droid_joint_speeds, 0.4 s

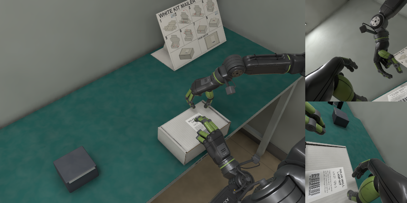R joints 71 35 -78 96 66 -57 14, 524 -55 133, 0 -1 -100, 67 74 0, 35, tips 16 19 124, 24 67 124, 6 72 125, -10 40 66, -21 39 60. L joints 22 31 -84 118 -83 -82 94, 409 50 164, 95 -5 -32, -32 0 -95, 78, tips 15 0 125, 24 -93 125, 6 -93 125, -10 -40 66, -21 -39 60. Torso joints 429. Base. Camera -11 595 989, 55 -43 -71, -61 -79 0

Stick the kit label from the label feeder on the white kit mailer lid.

[0.13, 0.48, 0.12, 0.03, 0.43, -0.07, -0.37, 0.62, -0.002, 0.004, 0.000, -0.002, 0.004, 0.002, 0.000, 0.000, 0.000, 0.000, 0.000, 0.000, 0.000, 0.000, 0.000, 0.00, 0.00, 0.00, 0.00, 0.00, 0.00, 0.01, 0.18, 0.000, 0.000, 0.000, 0.000, 0.000, 0.000, 0.000, 0.000, 0.000, 0.000, 0.000, 0.000, 0.000, 0.000, 0.000, 0.001, 0.000, 0.000, 0.000]
